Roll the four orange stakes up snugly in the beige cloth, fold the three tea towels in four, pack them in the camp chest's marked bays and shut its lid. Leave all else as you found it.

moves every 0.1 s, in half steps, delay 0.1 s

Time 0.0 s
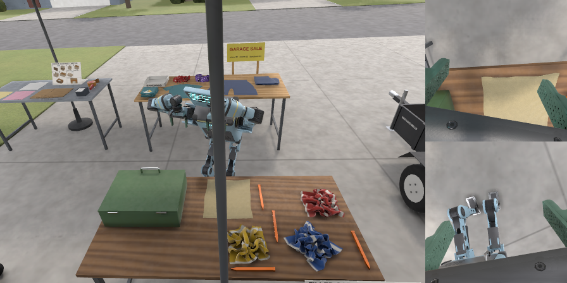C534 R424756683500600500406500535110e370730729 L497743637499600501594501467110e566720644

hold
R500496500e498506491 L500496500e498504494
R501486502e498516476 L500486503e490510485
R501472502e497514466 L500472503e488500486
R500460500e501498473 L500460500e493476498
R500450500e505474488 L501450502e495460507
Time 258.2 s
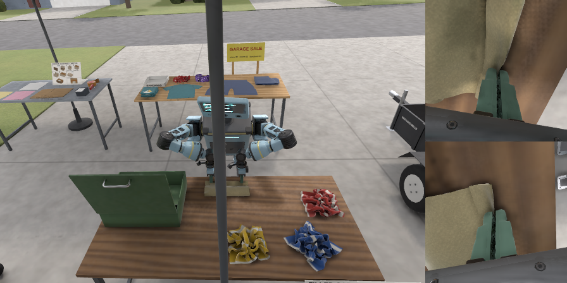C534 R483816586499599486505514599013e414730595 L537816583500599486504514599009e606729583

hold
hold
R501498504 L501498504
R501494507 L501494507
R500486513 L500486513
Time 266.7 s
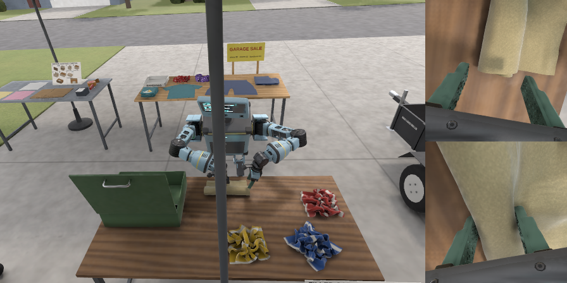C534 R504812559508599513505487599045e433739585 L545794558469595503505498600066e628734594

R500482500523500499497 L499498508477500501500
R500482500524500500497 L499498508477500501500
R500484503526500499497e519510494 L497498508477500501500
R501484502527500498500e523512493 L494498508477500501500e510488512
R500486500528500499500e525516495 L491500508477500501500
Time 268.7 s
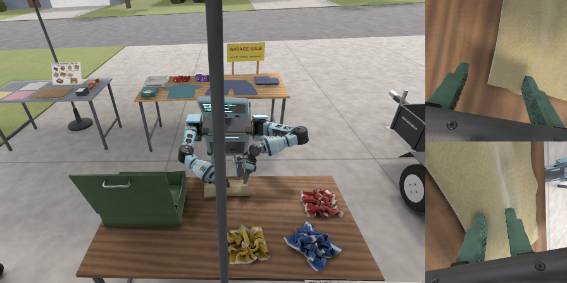C534 R504806560510580559504441581021e446749582 L539795562468587462504541591066e630732596

R500500500500500500497
hold
R500500500500500500497
hold
R500500500500500500497
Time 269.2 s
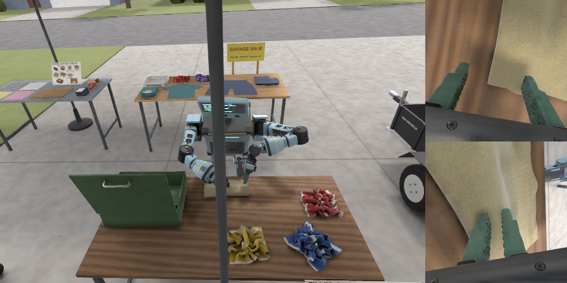C534 R504806560510580559504441581015e446749582 L539795562468587462504541591066e630732596

hold
R500500500500500500497
hold
R500500500500500500497
hold
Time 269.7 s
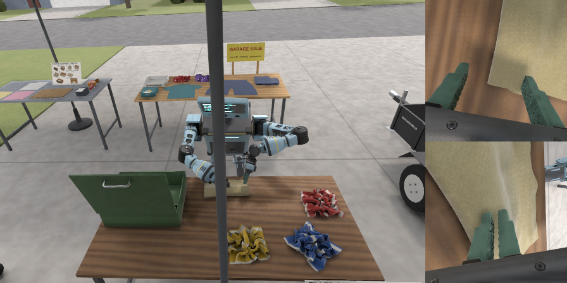C534 R504806560510580559504441581001e446749582 L539795562468587462504541591066e630732596

R500496500500500500540 L500498500500500500514
R500480497500500500540 L500490500
R497466497497500500540 L500484500
R493464498492500499540 L502484499505500496500
R486470499484500500540 L502488499510498494500
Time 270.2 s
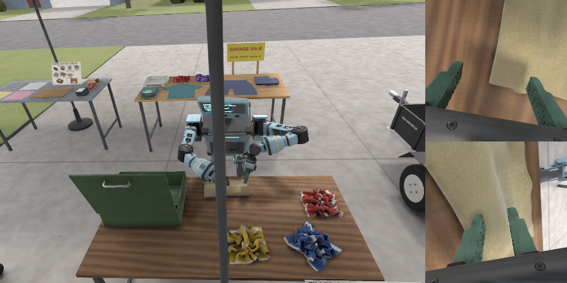C534 R504800560510582556504443582043e444746583 L539792562469588463504540592080e630730596

R479480500479500500537 L500492497515498493500
R477488501473500499500 L500498497519498492500
R476492502473502499500 L503502497519498492500
R476490502473502499500 L503504497518498490500
R476490502473500499500 L503502497518498490500
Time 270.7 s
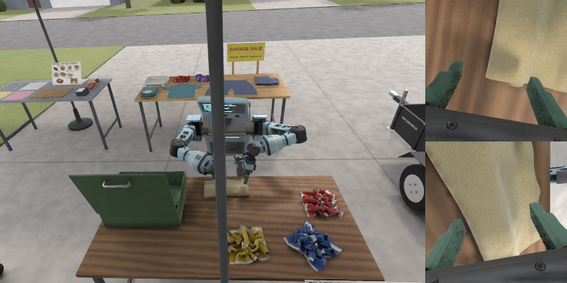C534 R497796560511593535504464593080e431737586 L539792561477595477505524597080e625728593

R476490502473500499500 L503502497518500490500
R474492501473500499500e459468522 L503502497519498492500
R476492500473500499500e460470524 L503502497519498492500
R477490501473500499500 L503500497518498490500
R477490501476500500500 L503500497516498491500
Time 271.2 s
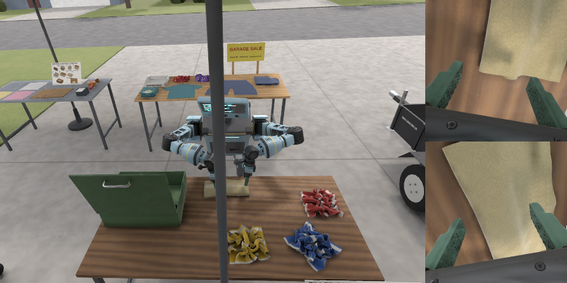C534 R491794560511599510504489599080e419730593 L540792560486599494506507600080e619728590

R482490500480500501500 L502500499513498494500e479492491
R489494502487500500500 L502502499509500495500
R496496501494500500500 L500500497505500496500
hold
R500500500
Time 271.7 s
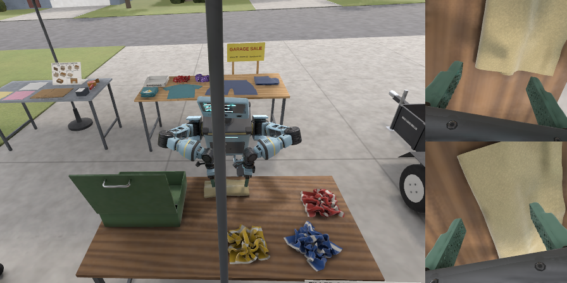C534 R488792561511599500504500600080e415728596 L540792560490599502505499600080e616727588

hold
R498502504500500500496 L501502504500500500496
R495510512500500503500 L499510514499500498500
R492518525500502506496 L497518527499500496496
R490528540501502507500 L494528542499500493496
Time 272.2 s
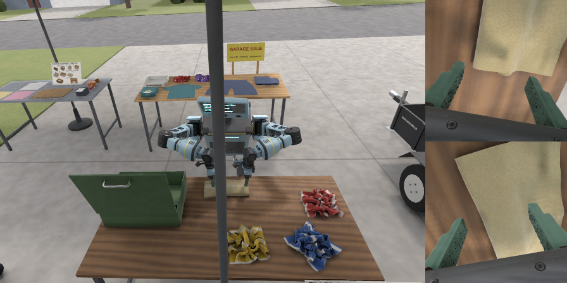C534 R487794563509600500505500600072e414728596 L540793562491600501505499600074e616727588

R488534550501500507496 L492534552499500493496
R486536554501500507500 L492536555498500491496
R486534551499500508496 L493538553498500491496
R488536547499500508500e500500500 L493538548499500493496
R490536538501500507496e503502497 L494536539499500496496
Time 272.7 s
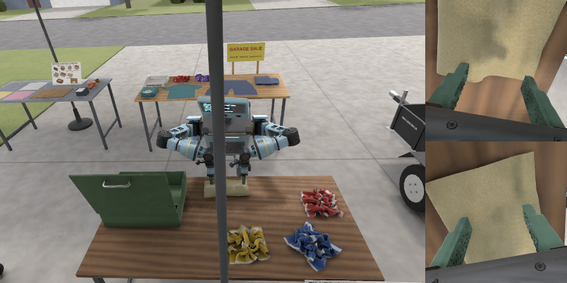C534 R484803576502600499505501600064e412729597 L538803576498600500505500600064e613727587

R494536524e502510496 L495534528500500497496
R497538515500500500496e500516494 L496536517500500500496e488512492
R496538511 L496536511500500500496e491510492
R497534508500500500496 L498534510500500500496
R497528505 L498528507500500500496
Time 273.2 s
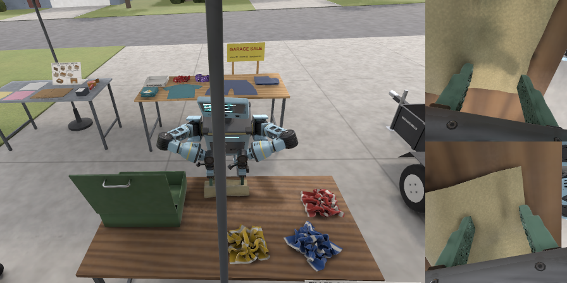C534 R483813581500600499505501600052e412732596 L537813582500600499505501600054e609730584

R500518503500500500496 L498516504500500500496
R500508503 L500508503500500500496
R500502503502500499496 L501502502500500500496
R500500500 L500500500500500500496
R502500499500500500496 L500500500500500500496
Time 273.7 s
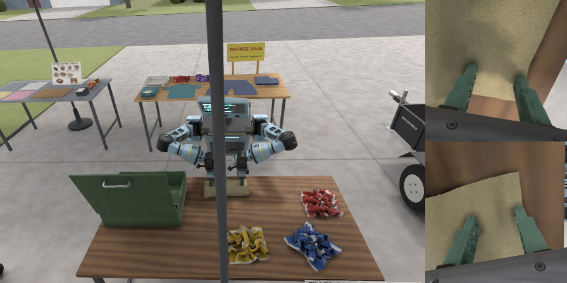C534 R483816582500600500505500600044e412734595 L537816583500600499505501600044e608732583

L500500500500500500496
R500500500500500500496 L500500500500500500496
R500502500 L500502500500500500496
R500506500500500500496 L500506500500500500496
R500510500 L500510500500500500496
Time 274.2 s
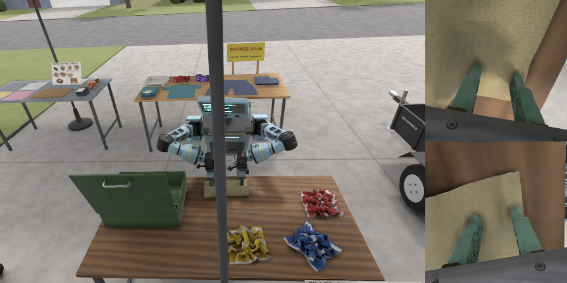C534 R483817582500600500505500600032e412735595 L537816583500600499505501600034e608732583

R500510500500500500496 L500510500500500500496
R500508500 L500510500500500500496
R500508500500500500496 L500510500500500500496
R500500500 L500500500500500500496
R499500498500500500496 L499500498500500500496
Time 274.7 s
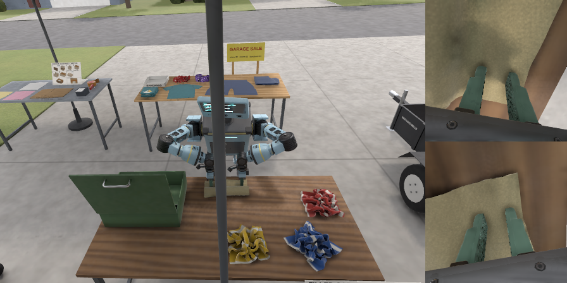C534 R483818582500600500505500600024e413736594 L537818583500600500505500600024e608734583

L499500498500500500496
R500500500500500500496 L500500500500500500496
L500500500500500500496
R500500500500500500496 L500500500500500500496
L500500500500500500496
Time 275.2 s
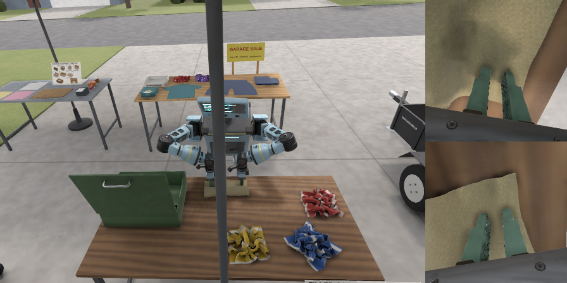C534 R483818582500600500505500600013e412736595 L537818583500600500505500600014e608734583

R500502500500500500497 L500502500500500500496
R499504498 L500504500500500500497
R499506498500500500497 L500504500500500500497
R500506500
R501506507500500500497 L501506504500500500497
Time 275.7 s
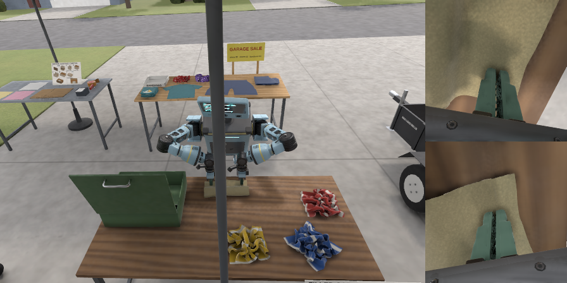C534 R483818582500600500505500600003e412736595 L537818583500600500505500600004e608734583

R500504513 L501504510
R500504516 L500504513
R499504517 L500504513
R499504517 L500504513
R499504517 L500504513
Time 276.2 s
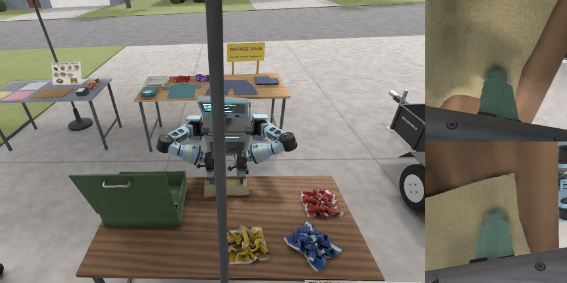C534 R483818586500600500505500600000e412736595 L537818585500600499505501600000e608734583

R500504516 L502504514
R500504516 L502504514
R502504517 L502504511
R499504517 L502504511
R499504517 L500504513
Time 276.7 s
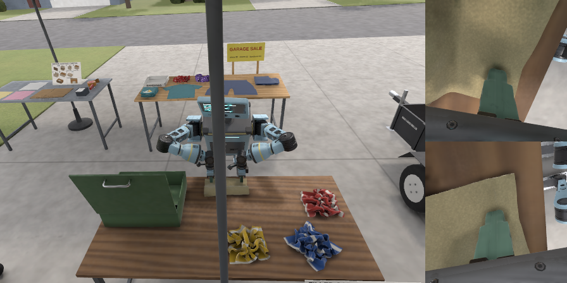C534 R483818589500600500505500600000e412736595 L537818588500600499505501600000e608734583

R499504517 L500504513
R500504516 L502504514
R500504516 L502504514
R500504518 L500504513
R500504516 L500504513
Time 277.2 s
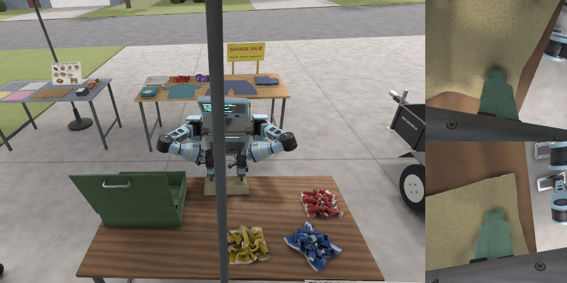C534 R483818593500600500505500600000e412736595 L537818592500600499505501600000e607733583

hold
R500504506
hold
R500504503
hold
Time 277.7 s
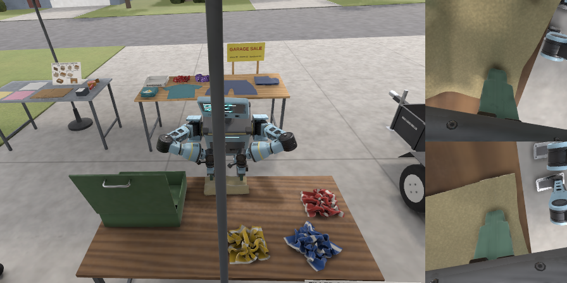C534 R483818594500600500505500600000e412736595 L537818592500600499505501600000e607734582

R500502503501500502540 L501500502500500500540
R500494503501500502540 L501494502500500500540
R500482500500500500540 L500482500500500500540
R500470500500500500540 L500470500500500500540
R499462498500500500540 L500462497500500500540
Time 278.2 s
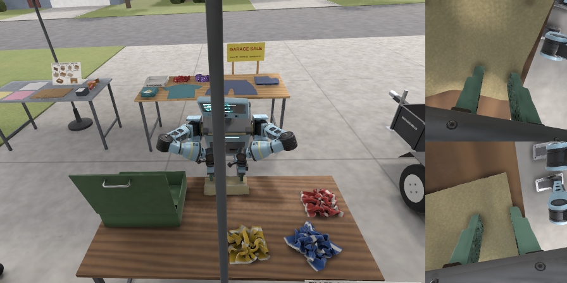C534 R483816594500600500505500600042e412735595 L537815593500600500505500600037e608733583

R502460490500500500531 L501460489500500500535
R505460475500500497500 L502460477501500502500
R509462455500500494500e497482508 L506460458501500504500
R510462438500500494500 L507460441501500507500
R512462431499500493500 L509462434501500507500e527490516
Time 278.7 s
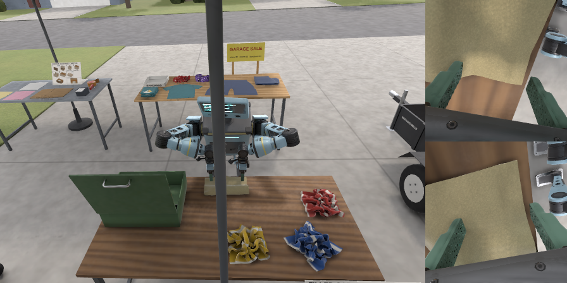C534 R484805588502600500505500600080e410730598 L538804586497600500505500600080e612728586

R513462429499498493500 L510462431501500507500
R513462429499498493500 L508462433501500507500
R514464433499500493500 L508464438502500506500
R511472448500500494500 L507472449501500504500
R507482465500500497500 L504482465501500504500
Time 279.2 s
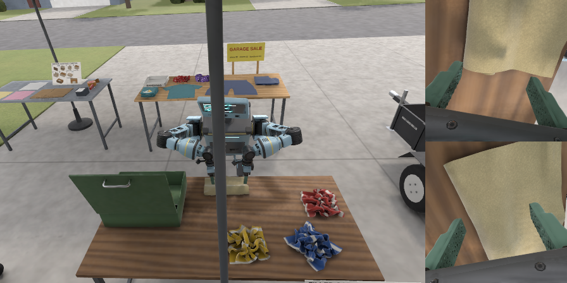C534 R488794568509600500504499600080e412729596 L540794567491600502505499600080e618728589

R503492482 L501492483
hold
hold
hold
hold
R496510511498500501460e495496504 L498510513499500498460
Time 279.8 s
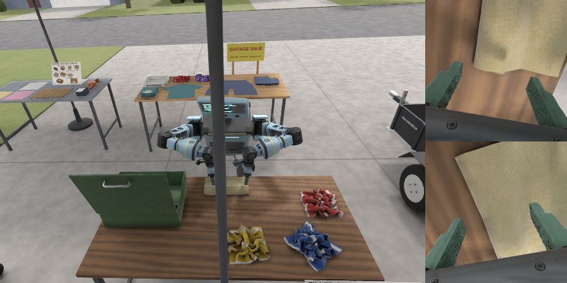C534 R488793566510600500505500600080e413729596 L540792565489599502505499600080e618728589

R492520525500500503460e494496505 L495522525498500494460
R487532540501500507460 L493534541498500491460
R482542547501500510460 L488542550499500490460e477498488
R482546550501500510460 L489548552498500489460e470494486
R484544546499500508470 L489546546497500490464
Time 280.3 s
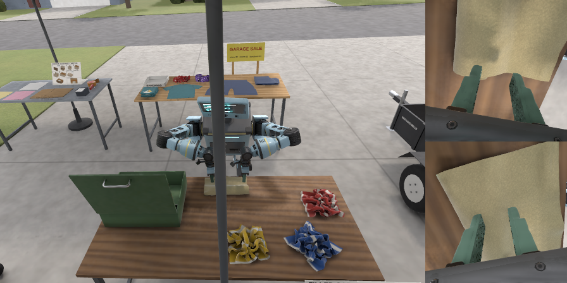C534 R485802576503600500504500600016e412729597 L538802576498600500505500600021e613727587

R489542536500500506500 L492542536
R495540525 L492540525502500499500
R497540518 L494540518
R497540515 L493538514
R496532514 L496530511
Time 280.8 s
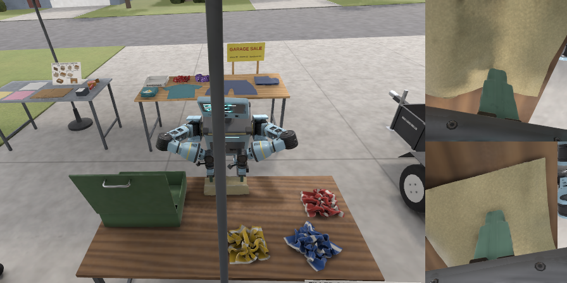C534 R483813583501600500505500600000e411734596 L536813582500600500505500600000e608732583

R498522510 L498522510
R501510504 L498510504
hold
R500500500
hold
L500500500
R500504500 L500504500
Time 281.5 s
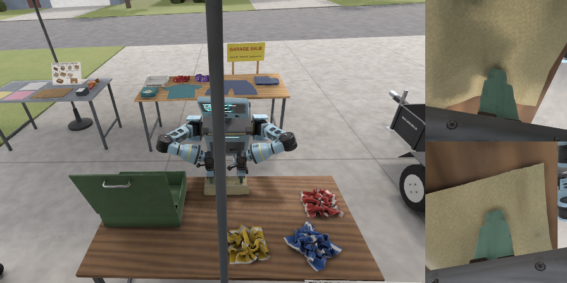C534 R483816584501600500504500600000e411736595 L536816584500600500505500600000e608733583

R500508500 L500508500
R500510500 L500510500
R500510500 L500510500
R500510500e506498498 L500508500
R500508500 L500508500
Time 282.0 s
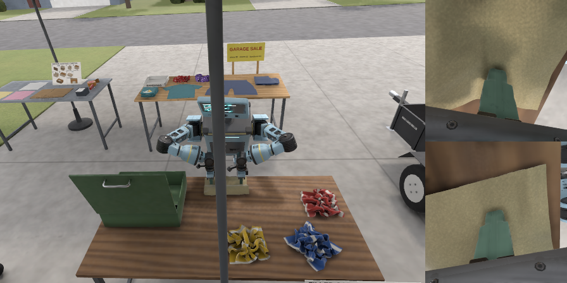C534 R483818584501600500504500600000e412737595 L536818584500600500505500600000e607735582

R500500500 L500500500
hold
hold
hold
hold
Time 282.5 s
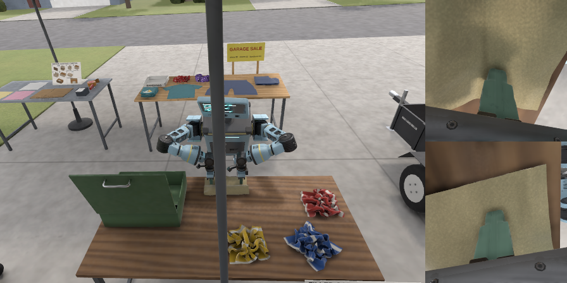C534 R483818584501600500504500600000e412736595 L536818584500600500505500600000e607735582

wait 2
R500502500 L500502500
R500504500 L500504500
L500506500
R498504501 L501506502
R499506508 L501506507
R500506516 L501506510
R501504520 L502504514
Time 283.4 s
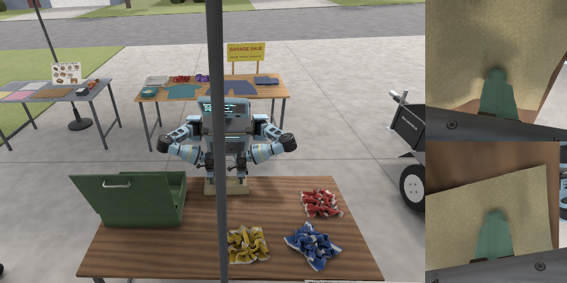C534 R483818586501600499504501600000e412736595 L536818585500600500505500600000e607735582

R501504520 L502504514
R498504520 L502504514
R500504521 L500504516
R500504521 L500504516
R501506520 L502504514
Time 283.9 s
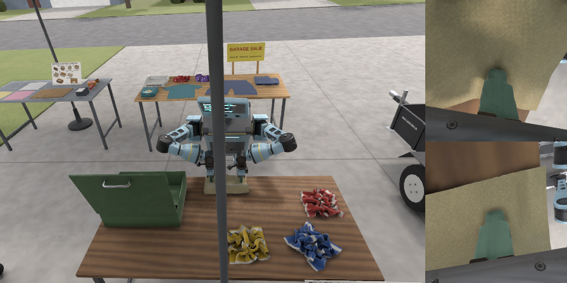C534 R483818590501600499504501600000e411736595 L536818588500600500505500600000e607735582

R500506518 L502504514
R500504521 L502504514
R500504521 L500504513
R500506518 L500504513
R500506513 L501504510
